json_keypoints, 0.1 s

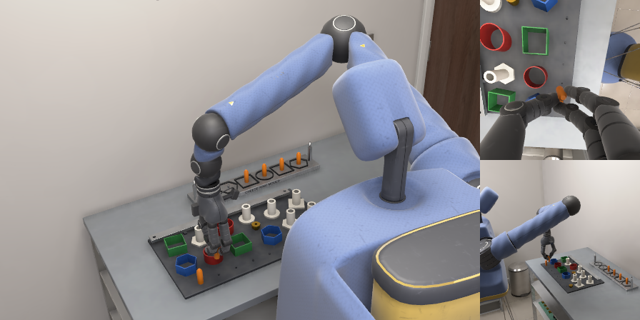R 527 191 908, 0 1 -100, -99 -13 0, 0, tips 0 -12 175, 15 16 179, -15 -2 173. Base. Camera -563 487 1822, 82 -29 -50, -36 -93 -6
{"arm": {"points": [527.2, 189.5, 1027.7, 537.2, 191.9, 907.7, 517.4, 189.2, 907.7], "thumb": [0.0, -11.8, 174.5], "index": [15.2, 16.0, 178.8], "middle": [-15.2, -1.8, 172.8]}, "base": [0.0, 0.0, 0.000]}

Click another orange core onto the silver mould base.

{"arm": {"points": [560.1, 177.3, 1030.3, 569.2, 178.9, 910.3, 549.3, 176.3, 910.4], "thumb": [0.0, 11.7, 161.5], "index": [15.2, -13.0, 164.8], "middle": [-15.2, -11.5, 167.0]}}
